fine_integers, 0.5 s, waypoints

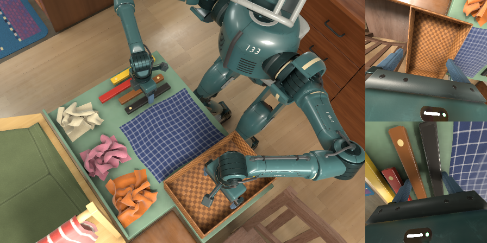R 405 -156 15, 0 1 -100, 0 100 1, 76. L 460 328 205, 0 0 -100, 0 -100 0, 110. Base. Camera 734 437 1212, -28 -31 -91, -79 61 4
40512,-15601,1527,30,31395,89,7639,46009,32817,20483,31411,16,-8,11000,0,0,0

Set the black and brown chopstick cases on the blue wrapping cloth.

40528,-15556,1528,30,31395,89,6977,46011,32818,20477,31411,11,-11,11000,-2,-2,0
